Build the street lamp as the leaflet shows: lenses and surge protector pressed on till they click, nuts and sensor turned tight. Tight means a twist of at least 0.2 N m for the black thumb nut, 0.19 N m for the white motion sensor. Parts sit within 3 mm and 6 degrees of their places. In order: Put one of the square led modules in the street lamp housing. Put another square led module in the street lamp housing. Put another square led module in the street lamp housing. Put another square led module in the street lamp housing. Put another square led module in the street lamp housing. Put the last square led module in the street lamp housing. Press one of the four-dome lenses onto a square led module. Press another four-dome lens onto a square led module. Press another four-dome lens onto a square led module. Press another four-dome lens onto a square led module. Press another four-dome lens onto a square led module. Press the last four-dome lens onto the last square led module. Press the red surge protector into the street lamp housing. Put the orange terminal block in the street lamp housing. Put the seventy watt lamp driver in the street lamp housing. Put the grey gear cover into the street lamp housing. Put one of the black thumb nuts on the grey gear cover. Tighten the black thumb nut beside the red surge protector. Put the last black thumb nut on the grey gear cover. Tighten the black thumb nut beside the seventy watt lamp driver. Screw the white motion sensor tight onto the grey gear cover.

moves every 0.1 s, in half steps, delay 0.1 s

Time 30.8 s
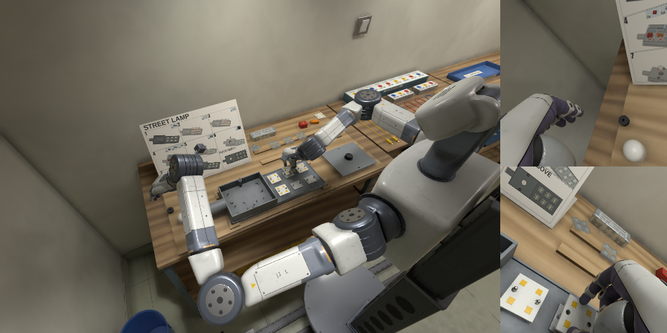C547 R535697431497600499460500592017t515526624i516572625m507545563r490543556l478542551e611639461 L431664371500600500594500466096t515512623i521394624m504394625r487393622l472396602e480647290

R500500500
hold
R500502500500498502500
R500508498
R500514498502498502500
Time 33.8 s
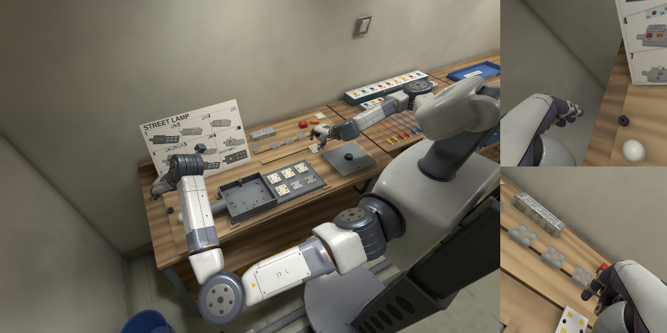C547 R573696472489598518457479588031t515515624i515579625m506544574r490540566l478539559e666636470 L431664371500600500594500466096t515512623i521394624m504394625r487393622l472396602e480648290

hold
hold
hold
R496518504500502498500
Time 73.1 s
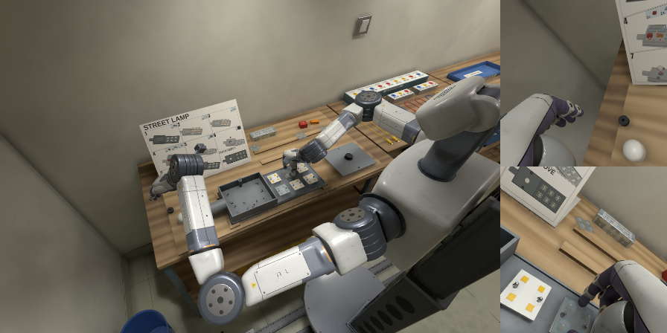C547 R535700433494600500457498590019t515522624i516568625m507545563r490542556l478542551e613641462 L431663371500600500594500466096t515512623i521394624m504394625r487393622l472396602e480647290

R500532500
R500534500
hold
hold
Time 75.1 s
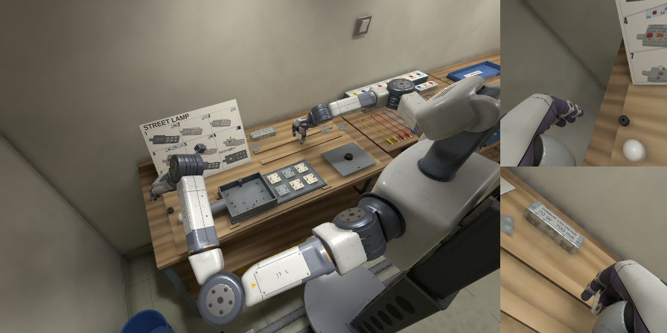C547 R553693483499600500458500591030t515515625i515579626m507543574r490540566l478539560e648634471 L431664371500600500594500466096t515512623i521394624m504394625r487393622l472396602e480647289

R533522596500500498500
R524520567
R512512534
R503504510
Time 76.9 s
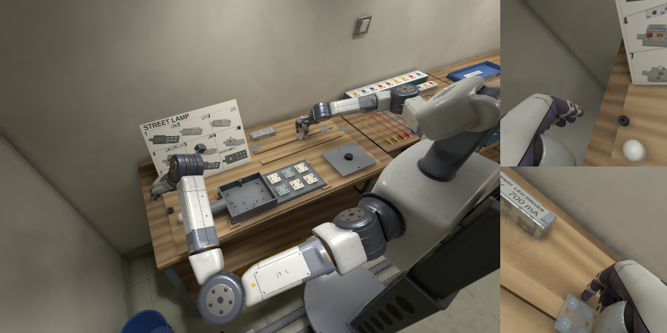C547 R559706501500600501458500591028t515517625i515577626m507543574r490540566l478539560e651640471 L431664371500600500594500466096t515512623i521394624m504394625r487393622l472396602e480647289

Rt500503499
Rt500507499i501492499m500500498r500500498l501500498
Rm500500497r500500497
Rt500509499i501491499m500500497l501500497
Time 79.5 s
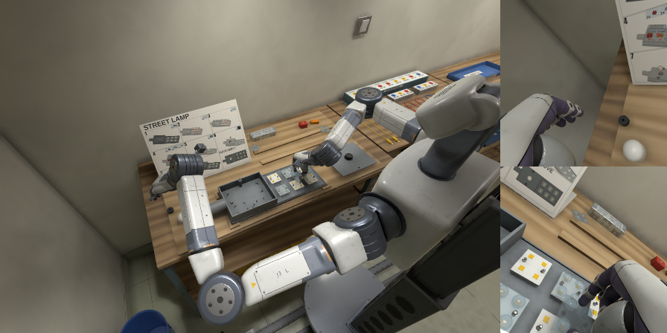C547 R543696419494600499459499591018t515524624i516569625m507545563r490543556l478541551e607637460 L431664371500600500594500466096t515512623i521394624m504394625r487393622l472396602e481646289

R497508492
hold
hold
hold
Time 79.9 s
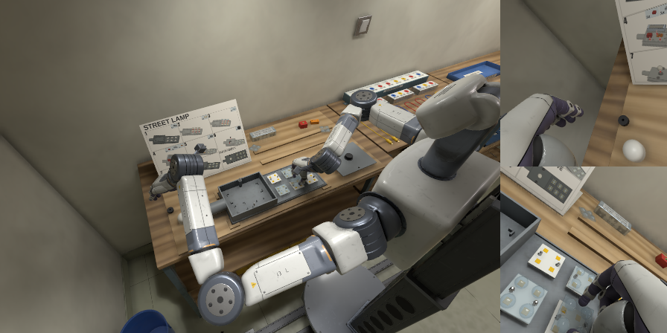C547 R543697417494600499459499591018t515524624i516569625m507545563r490543556l478541551e606638459 L431664371500600500594500466096t515512623i521394624m504394625r487393622l472396602e481646289

R500502498
R500506496
R500512496498498498500
R500514498
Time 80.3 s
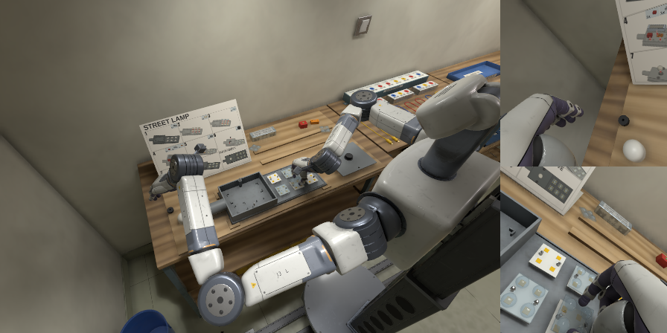C547 R543698416494600499459499591018t515524624i516569625m507545563r490543556l478541551e606639459 L431664371500600500594500466096t515512623i521394624m504394625r487393622l472396602e481646289

R500514500500500500500
R500512500
R500508500
R500504500
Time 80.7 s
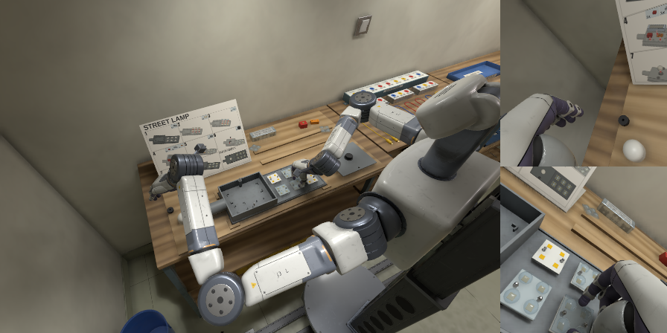C547 R543700416494600498459499591018t515524624i516569625m507545563r490543556l478541551e606640459 L431664371500600500594500466096t515512623i521394624m504394625r487393622l472396602e481646289

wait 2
R500512500
R500518500
R500526500
R500532500
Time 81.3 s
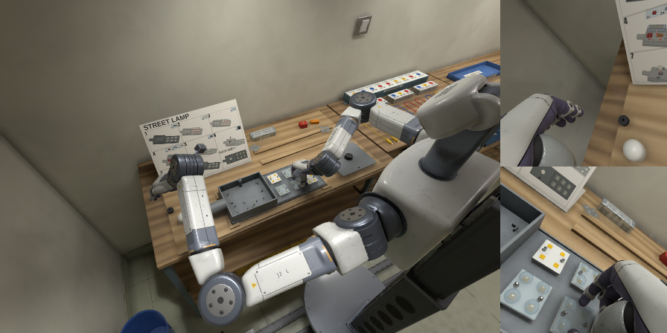C547 R543701416494600499459499591018t515524624i516569625m507545563r490543556l478541551e606640459 L432663371500600500594500466096t515512623i521394624m504394625r487393622l472396602e481646289

hold
hold
R500530502
hold
hold
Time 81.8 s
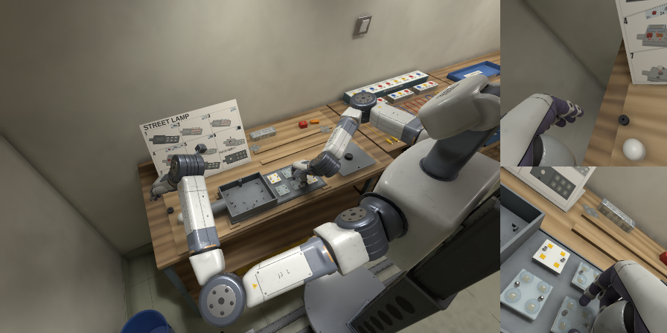C547 R543701416494600499459499591018t514524624i515570625m507545563r490543556l478541551e606640459 L432663371499600500594501466096t515512623i521394624m504394625r487393622l472396602e481646289

R500514502t502513497i502486497m500500501r499500500
R500500502t502505499i501495499m500499505r500499502l501500501
R500496500t501495500i500505500m500499506r500498505l501498506
R502492502t500491500i499509500m500498508r500498509l500498505
R509478509t500490500i499511500m500500507l500499503
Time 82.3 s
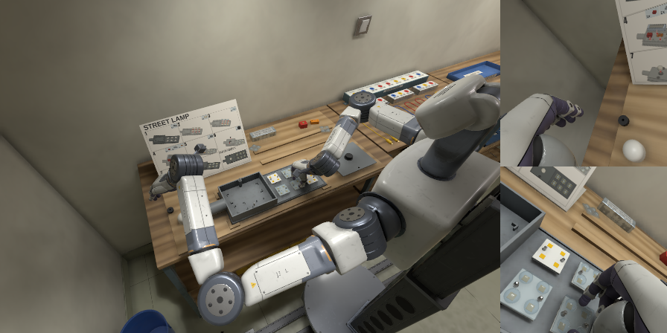C547 R543700416495600498459499591022t515521624i515573625m507543569r490540561l478540556e606639459 L431664371500600500594500466096t515512623i521394624m504394625r487393622l472396602e481646289

R521464525t500494500i500506500l500500502
R544462555498502502500i500501500r500500502
R563468586498504502500
R579478604496504504500l500500502
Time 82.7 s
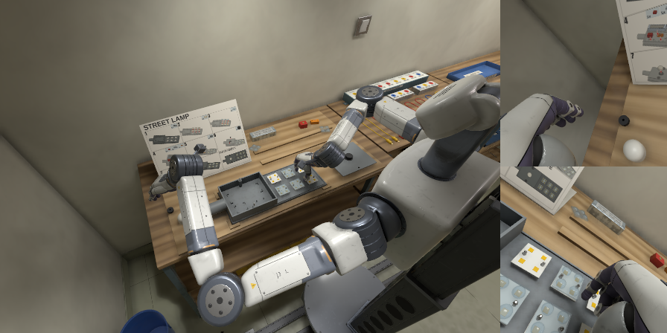C547 R550694426494600498460500592031t515515624i515579625m507544574r490540566l478539557e618634465 L431664371500600500594500466096t515512623i521394624m504394625r487393622l472396602e481646289

R584484610496504504500
R586492611496504504500
R584496612498506504500l501500501
R586500613498506504500
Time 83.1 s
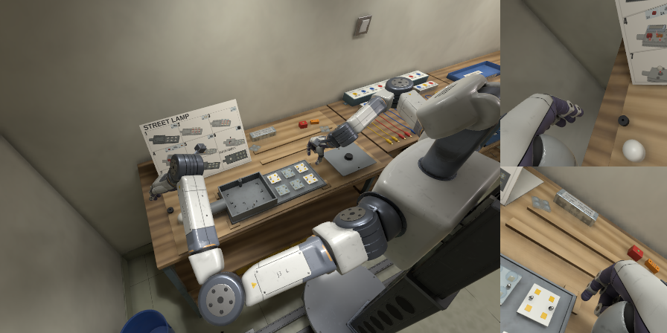C547 R567691447491599495463501593031t515514624i515578625m507544574r490540566l478539559e650632471 L431664371500600500594500466096t515512623i521394624m504394625r487393622l472396602e481646289

R585502615495506506500
R586502613495506506500
R585504615495506506500
R586506613497506506500
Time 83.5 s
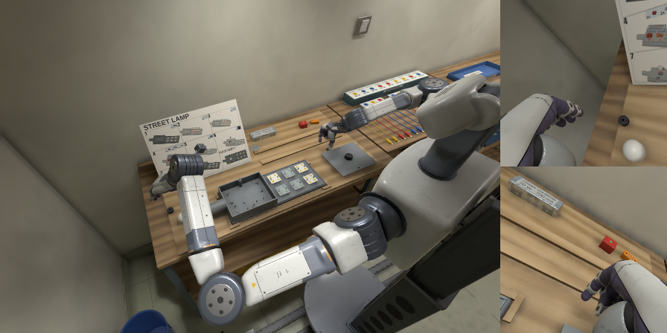C547 R583692469487599492466503594031t515514624i515578625m507544574r490540566l479539559e680632466 L431664371500600500594500466096t515512623i521394624m504394625r487393622l472396602e481646289

R586508613497506506500
R586508613498506504500
R585510615496506504500
R583510614495506506500
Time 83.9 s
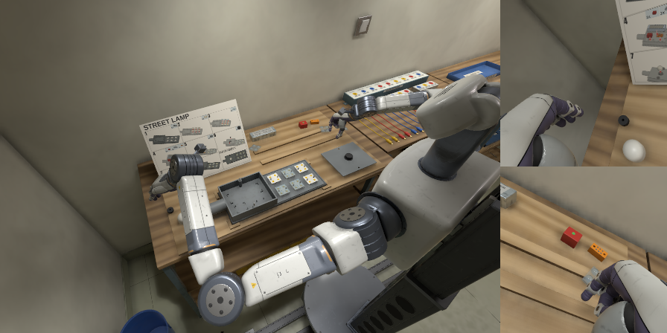C547 R600693492484598490470505595031t515514624i515578625m507544574r490540566l479539559e697634457 L431664371500600500594500466096t515512623i521394624m504394625r487393622l472396602e481646289

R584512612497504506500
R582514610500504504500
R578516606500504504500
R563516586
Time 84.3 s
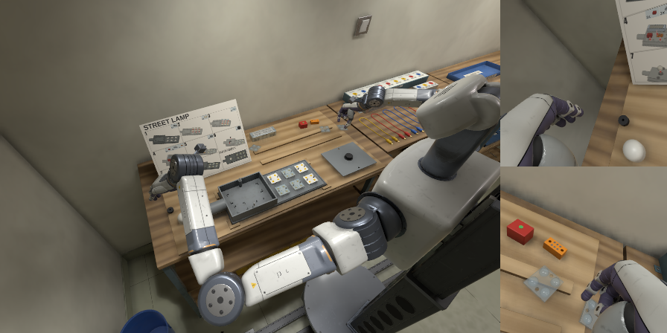C547 R616696513480597488472506596031t515514624i515578625m507544574r490540566l479539559e703634452 L431664371500600500594500466096t515512623i521394624m504394625r487393622l472396602e481646289

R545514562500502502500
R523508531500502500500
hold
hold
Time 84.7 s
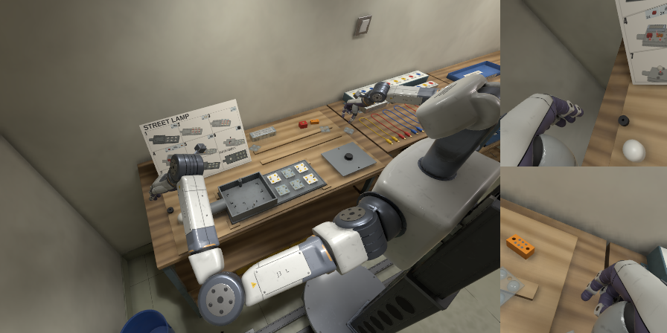C547 R622698521479597488473506596031t515514624i515578625m507544574r490540566l479539559e703635452 L431664371500600500594500466096t515512623i521394624m504394625r487393622l472396602e481646289

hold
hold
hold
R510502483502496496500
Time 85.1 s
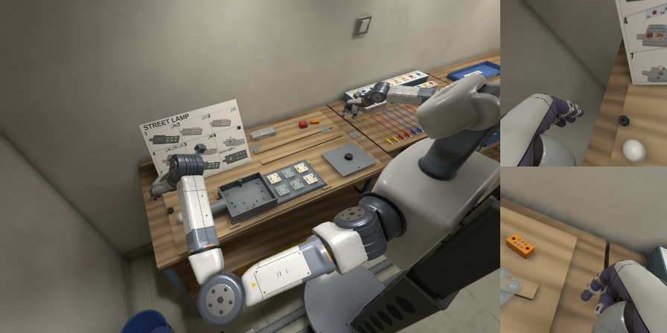C547 R622698521479597488473506596031t515514624i515578625m507544574r490540566l479539559e703635452 L431664371500600500594500466096t515512623i521394624m504394625r487393622l472396602e481646289

R520504466505490491500
R528508447512480479500
R531512439519472472500
R528518445519474476500
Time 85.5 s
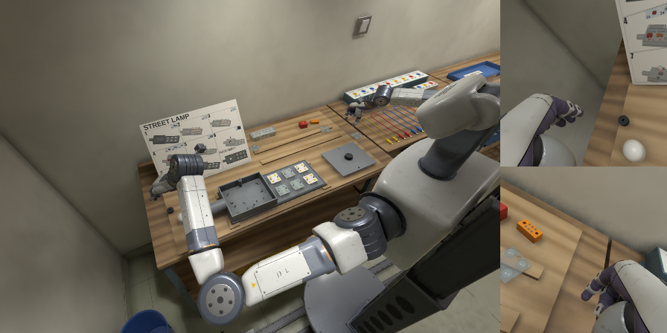C547 R627699513492600494463502593031t515515624i515578625m507544574r490540566l479539559e709635448 L431664371500600500594500466096t515512623i521394624m504394625r487393622l472396602e481646289

R523520458512482483500
R511514477505490491500
hold
hold
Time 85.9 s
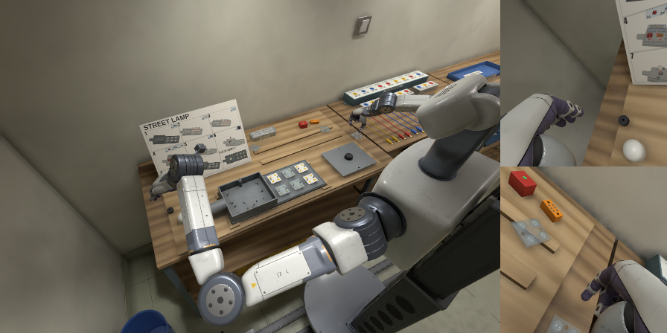C547 R631702507501600500455500589031t515514624i515578625m507544574r490540566l479539559e712635444 L431664371500600500594500466096t515512623i521394624m504394625r487393622l472396602e481646289

hold
hold
R507496495500510500500t500503500i500498500
R511494491500520500500t501508500i501492500m500500499r500500498l500500499
R511494491500538500500t500503500i500497500m499500500r500500499l500499500
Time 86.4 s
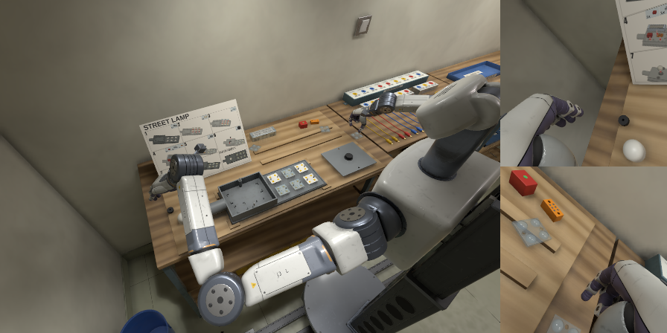C547 R631702507501600500458501591029t515516624i515577625m507544574r490540566l479539559e712635444 L431664371500600500594500466096t515512623i521394624m504394625r487393622l472396602e481646289

R505496493500554500500t500509499i501491499m500500498r500500498l500500499
R502498496500564500500t499498500i499503500m500500501r500500501l500500501
R500500496500566500500m500500501
R502500498500568500500t500495501e462500536 Le498500500
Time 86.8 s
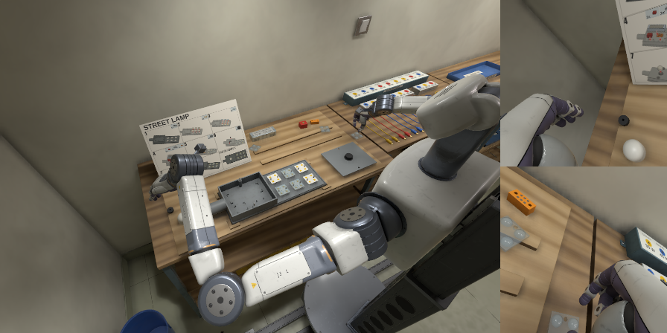C547 R632701505500600500493500600022t515521624i515572625m506544573r490540565l478539559e708635448 L431664371500600500594500466096t515512623i521394624m504394625r487393622l472396602e481646289

R502498496500568500500
R504496498500568498500i500501500
R502500496500566498500
R502502496500566500500
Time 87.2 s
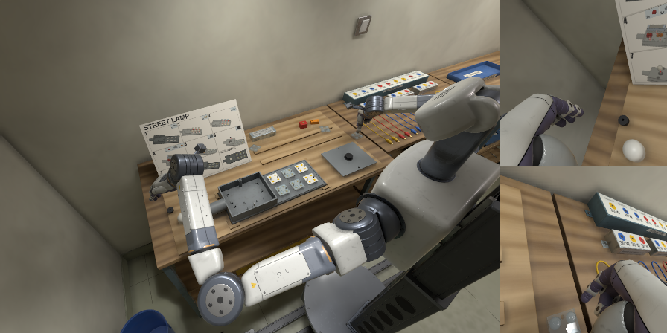C547 R633701505500600500538500592027t515517624i515576625m506544574r490540566l478539560e700635455 L431664371500600500594500466096t515512623i521394624m504394625r487393622l472396602e480646289

R502502496500566500500
R502500496498566500500
R502500498500564500500
R504506496500554500500
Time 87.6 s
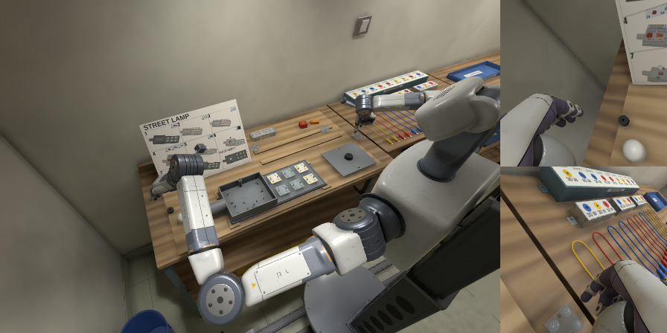C547 R634701504500600500575500567028t515517624i515576625m506544574r490540566l478539560e691636461 L431664371500600500594500466096t515512623i521394624m504394625r487393622l472396602e480646289

R505510494500542500500
R502508496498522500500
hold
hold
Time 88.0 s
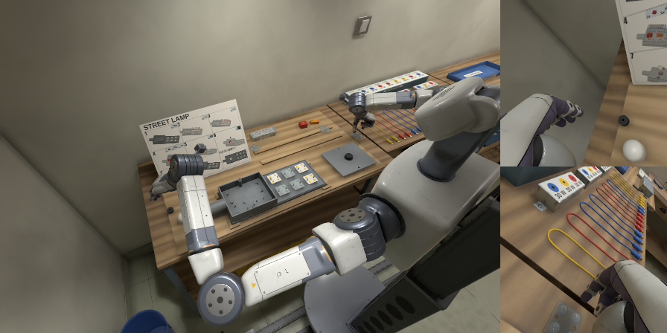C547 R634702503500600500588501547028t515517624i515576625m506544574r490540566l478539560e687637462 L431664371500600500594500466096t515512623i521394624m504394625r487393622l472396602e480646289

R502500500500500500500
hold
R502510500
R500526498502500498500
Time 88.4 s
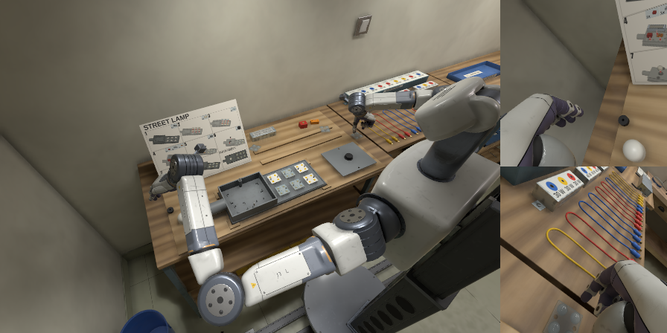C547 R634702503500600500589501547028t515517624i515576625m506544574r490540566l478539560e687637462 L431664371500600500594500466096t515512623i521394624m504394625r487393622l472396602e480646289

R502540498
R500542500
R500530500
R500516500e496500502
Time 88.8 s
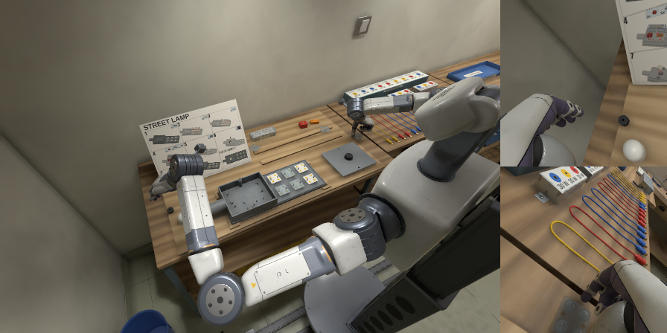C547 R635710503501600500589499547028t515517624i515576625m506544574r490540566l478539560e686640463 L431664371500600500594500466096t515512623i521394624m504394625r487393622l472396602e480646289

Re498494502 Le499506506
hold
hold
hold
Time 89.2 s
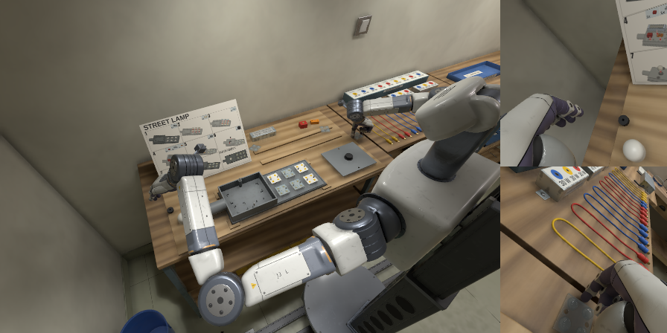C547 R635710503500600500589499547028t515517624i515576625m506544574r490540566l478539560e686639463 L431664371500600500594500466096t515512623i521394624m504394625r487393622l472396602e480647289

R500500500i500495500
hold
hold
Rt500505500
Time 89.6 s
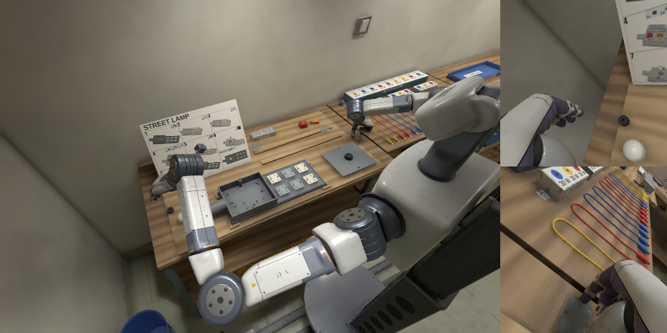C547 R635710503500600500589499547027t515517624i515573625m506544574r490540566l478539560e686639463 L431664371500600500594500466096t515512623i521394624m504394625r487393622l472396602e480647289

Rt500509499i501495499m500500498r500500498l501500498
Rm500500497r500500497
Rt501509499i501493499m500500497l501500497
Ri501493499m500500497r500501498
Rt501508499i501493499m500500497r500501498l500500498
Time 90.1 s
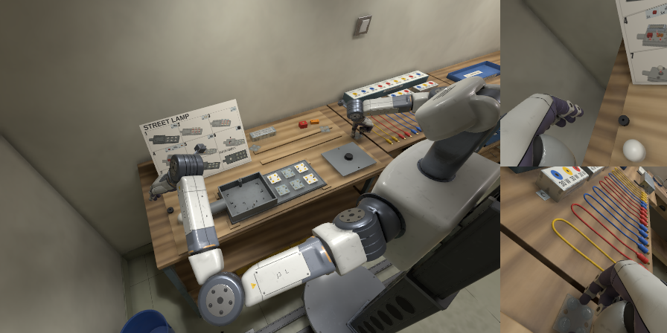C547 R634710503500600501589499547019t515522624i516570625m506544571r490540563l479539557e686639463 L431664371500600500594500466096t515512623i521394624m504394625r487393622l472396602e480647289

Rt500507499i500492499m500500497r500501498l500501498
R496494498t500509498i500491498r500500497
R491476489500496500500t501510498i501490498m500500498r500501497l500501498
R473458471500486500500t501511497i502489497m500501498l500501498
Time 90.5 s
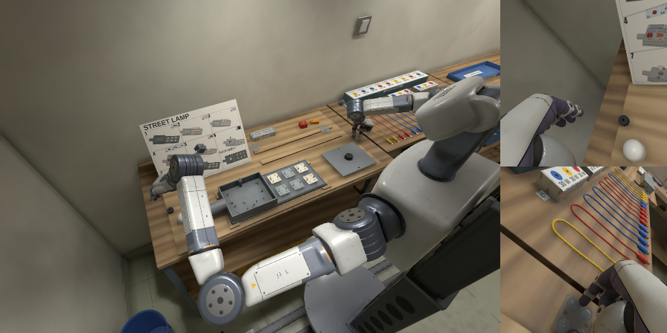C547 R634709503500600500588499547018t515524624i515569625m506544568r490541561l479540555e686638463 L431664371500600500594500466096t515512623i521394624m504394625r487393622l472396602e480647289

R448448444500474500500t501512497i502488497m500501498r500501498
R427452421502462500500t501513497i502487497m500501498r500501498l500501498
R414462410502454502500t501515496i501486496m500500498
R410470405502448502500
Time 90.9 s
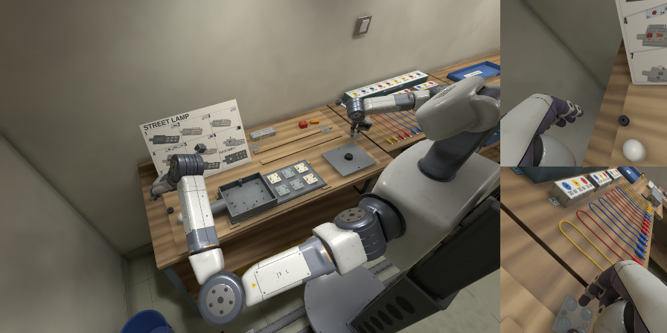C547 R623700491500600501578499563018t515524624i516569625m506545565r490542558l478541553e683636464 L431664371500600500594500466096t515512623i521394624m504394625r487393622l472396602e480647289

R410476405500444502500m500500498r499501498l500500499
R408480403500442502500e435476523
R408482403500440502500e425466522 Le500492496
R407486403500440502500e415458520 Le500502500
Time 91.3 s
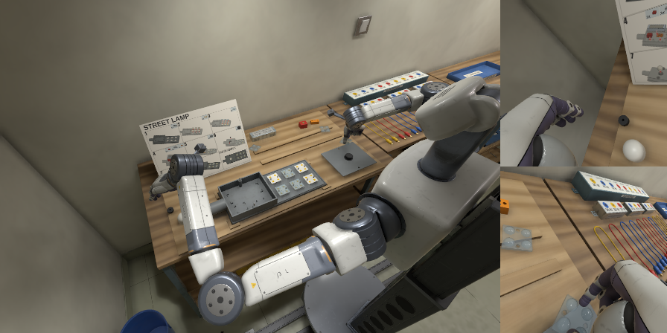C547 R605695472498600502549499587018t515524624i515569625m506545563r490543556l478542551e671632468 L431664371500600500594500466096t515512623i521394624m504394625r487393622l472396602e481646289

R409490401500440502500e410466516
R408490403500440502500e404472511
R408494403500442502500e404486509
R408496403500442504500e399492501
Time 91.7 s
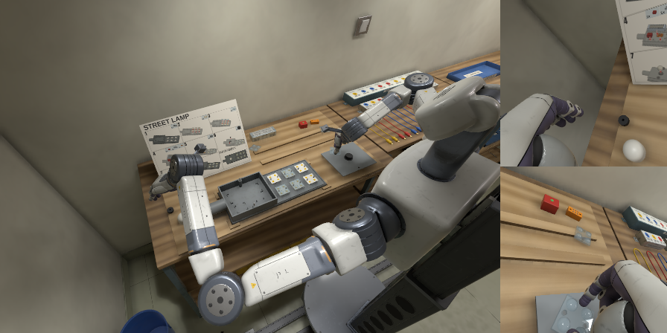C547 R587693453497600501510499600018t515524624i515569625m506545563r490543556l478542551e652627471 L431664371500600500594500466096t515512623i521394624m504394625r487393622l472396602e480647289

R407500401500444504500
R408504405500448504500
R412510407498454502500
R425518421498462502500
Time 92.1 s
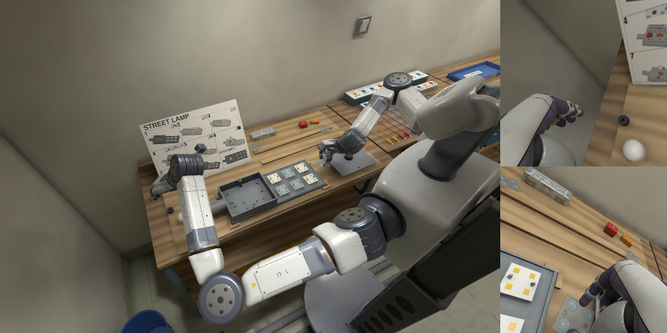C547 R569693434494600500473499596018t515524624i515569625m506545563r490543556l478542551e631627469 L431664371500600500594500466096t515512623i521394624m504394625r487393622l472396602e480646289

R444524443498474502500
R467522468500486502500
hold
R498504496
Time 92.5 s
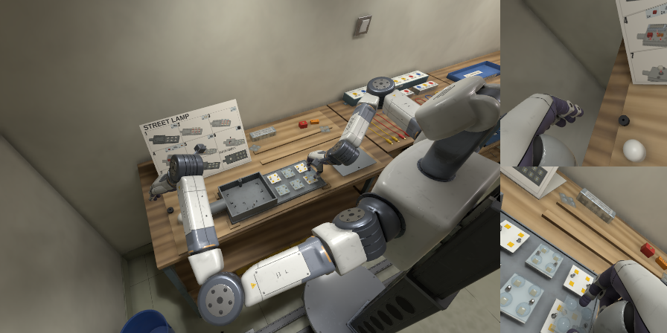C547 R559697424494600498458499591018t515524624i515569625m506545563r490543556l478542551e621630466 L431664371500600500594500466096t515512623i521394624m504394625r487393622l472396602e480646289

hold
hold
R500502500498498500500
R498506500
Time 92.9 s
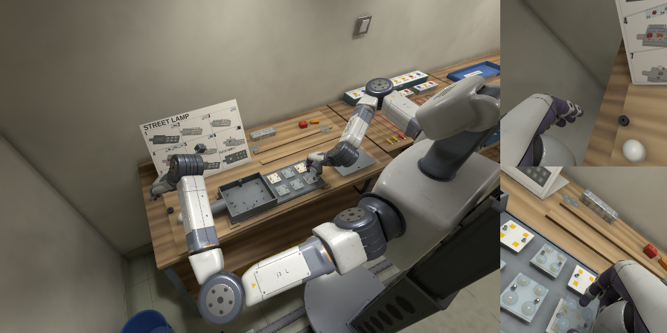C547 R559697423494600498457499590018t515524624i515569625m506545563r490543556l478542551e621630466 L431664371500600500594500466096t515512623i521394624m504394625r487393622l472396602e481646289

R498510500498498498500
R500514500
R500514500
R500512502
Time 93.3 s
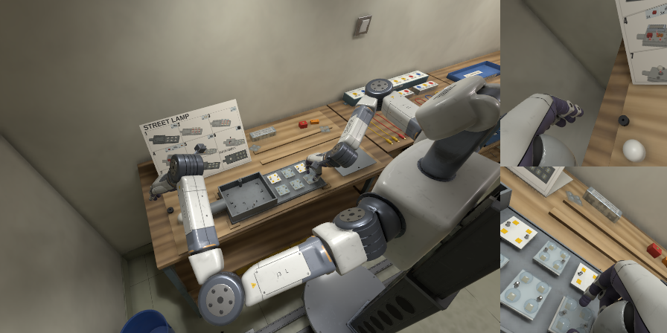C547 R559700423495600497456500590018t516524624i515569625m506545563r490543556l478542551e621631466 L431664371500600500594500466096t515512623i521394624m504394625r487393622l472396602e481646289

hold
hold
hold
R500510500500500500500
R500518500
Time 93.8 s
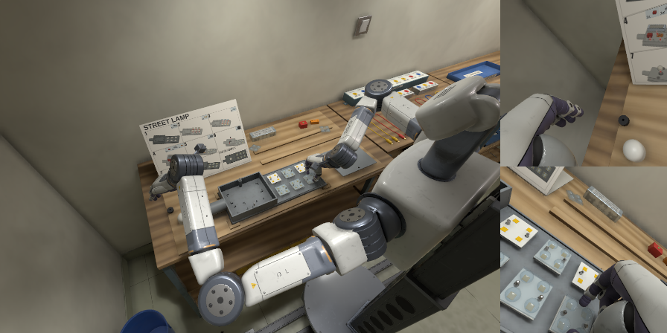C547 R559700423495600497456500590019t515523624i515569625m506545563r490543556l478542551e621632466 L431664371500600500594500466096t515512623i521394624m504394625r487393622l472396602e481646289

R500526500
R502532500
R502532500
R502532500
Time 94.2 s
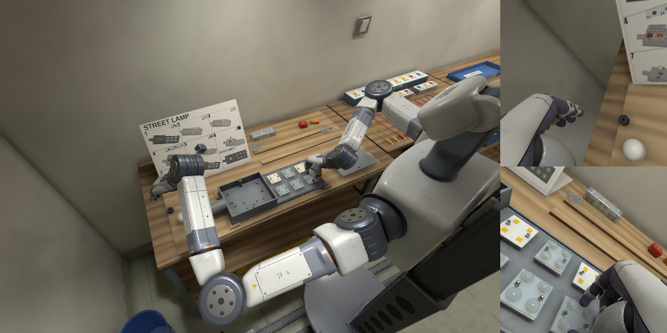C547 R559701423493600498456499590019t515523623i515569624m506545563r490543556l478542551e621632466 L432663370500600500594501466096t515512623i521394624m504394625r487393622l472396602e481646289

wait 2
R502514500t501513498i502488498m500500501r500500501
R502500500t501505500i502496500m500499505r501498503l501498502
R500494500t500495501i500505501m500501507r501497507l501498506
R502492502t500492501i500509501m500499509r500498508l501498507 L500498502
